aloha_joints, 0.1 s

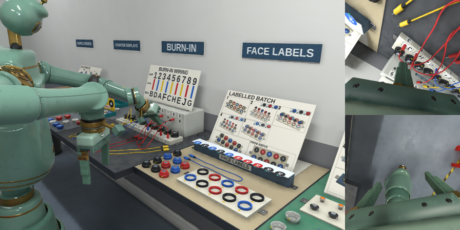R joints 60 98 -59 143 -122 98 -132, 284 -370 157, -1 1 -100, -54 -84 0, 110. L joints 81 20 -87 87 61 -103 -34, 635 116 116, 65 24 -72, -58 77 -27, 0. Torso joints 305. Base. Camera 227 -1131 528, 34 90 -28, 93 -36 -1
[1.406, 0.349, -1.511, 1.521, 1.072, -1.801, -0.594, 0.00, 1.044, 1.717, -1.024, 2.487, -2.127, 1.712, -2.300, 1.00, 0.305, 0.000, 0.000, 0.000]

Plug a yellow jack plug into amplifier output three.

[1.352, 0.487, -1.397, 1.694, 1.125, -1.914, -0.189, 0.00, 1.043, 1.714, -1.024, 2.487, -2.130, 1.714, -2.298, 1.00, 0.305, 0.000, 0.000, 0.000]
